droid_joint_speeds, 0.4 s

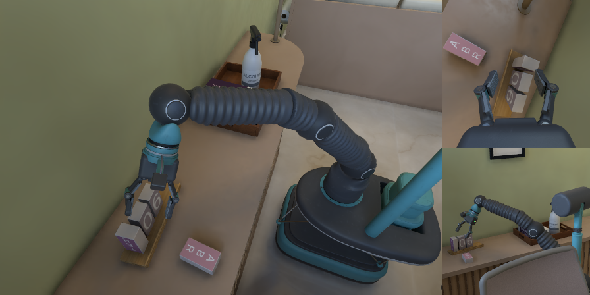R joints -41 38 35 22 81 -80, 563 550 129, 7 55 -83, 83 43 36, 70. Torso joints 155. Camera 322 731 611, 25 -62 -74, -93 -36 -1

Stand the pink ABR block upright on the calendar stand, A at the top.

[-0.68, -0.37, 0.67, -1.27, -0.06, -0.70, 0.27, 0.000]
